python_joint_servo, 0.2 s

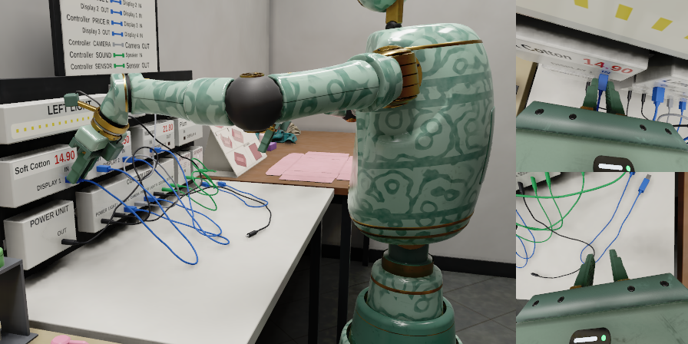R joints 48 57 -42 130 93 -106 87, 443 -231 157, 38 18 -91, 10 -98 -15, 28. L joints 86 55 -79 80 85 -68 47, 663 393 194, 60 0 -80, 0 -100 0, 15. Torso joints 332. Base. Camera 36 1252 425, 27 -94 -22, -96 -27 0
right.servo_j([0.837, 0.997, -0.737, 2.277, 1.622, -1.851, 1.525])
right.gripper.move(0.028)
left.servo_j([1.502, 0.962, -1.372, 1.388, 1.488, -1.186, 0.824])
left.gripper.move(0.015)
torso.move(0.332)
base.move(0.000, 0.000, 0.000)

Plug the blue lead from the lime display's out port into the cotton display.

right.servo_j([1.044, 1.021, -0.972, 2.244, 1.607, -1.854, 1.730])
left.servo_j([1.500, 0.956, -1.369, 1.377, 1.479, -1.170, 0.817])
left.gripper.move(0.000)
